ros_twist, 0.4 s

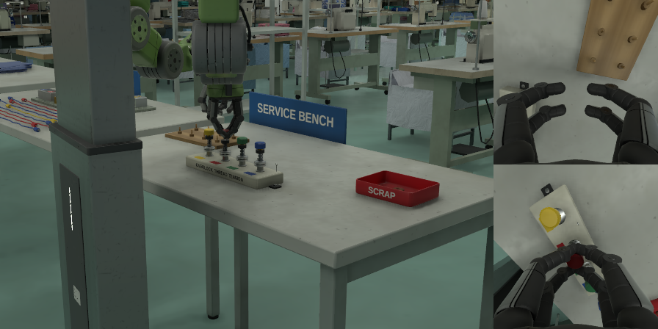R 292 177 927, 0 0 -100, 96 -29 0, 0, tips 19 -3 146, 18 4 146, -18 2 146, -18 -4 147. L 391 395 929, 0 0 -100, 91 41 0, 28, tips 19 22 130, 18 -22 131, -18 -22 131, -18 22 130. Base. Camera -567 -1415 1313, 49 84 -25, 86 -50 0

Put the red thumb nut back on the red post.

right_twist: {linear: {x: 0.000, y: 0.000, z: -0.013}, angular: {x: 0.00, y: 0.00, z: 0.00}}
right_gripper: {position: 0.000}
right_thumb: {thumb_x: 0.000, thumb_y: 0.000, thumb_z: 0.000}
right_index: {index_x: 0.000, index_y: 0.000, index_z: 0.000}
right_middle: {middle_x: 0.000, middle_y: -0.003, middle_z: -0.001}
right_ring: {ring_x: 0.000, ring_y: 0.000, ring_z: 0.000}
left_twist: {linear: {x: 0.000, y: 0.000, z: 0.000}, angular: {x: 0.00, y: 0.00, z: 0.00}}
left_gripper: {position: 0.029}
left_thumb: {thumb_x: 0.000, thumb_y: 0.000, thumb_z: 0.000}
left_index: {index_x: 0.000, index_y: 0.000, index_z: 0.000}
left_middle: {middle_x: 0.000, middle_y: 0.000, middle_z: 0.000}
left_ring: {ring_x: 0.000, ring_y: 0.000, ring_z: 0.000}
cmd_vel: {linear: {x: 0.000, y: 0.000}, angular: {z: 0.000}}
